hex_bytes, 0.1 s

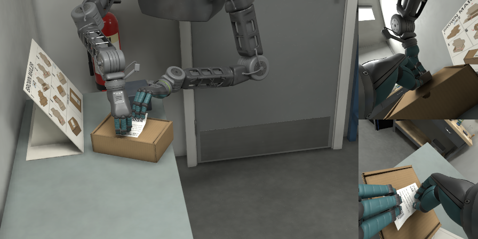R -231 987 1641, -6 97 23, 24 24 -94, 11, tips 15 33 124, 21 59 125, 4 60 125, -13 61 122. L -195 978 1698, -40 62 -68, 32 79 53, 0, tips 17 -42 123, 21 -54 125, 4 -52 125, -12 -50 121. Base. Camera 1897, -3 51 86, 100 5 0

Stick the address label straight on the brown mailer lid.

800800800800800800C8C80080080080280E8008008008008008008008007E67F7800800800FFF80D82681A8007DA81A7FC7E8812800800800800800800
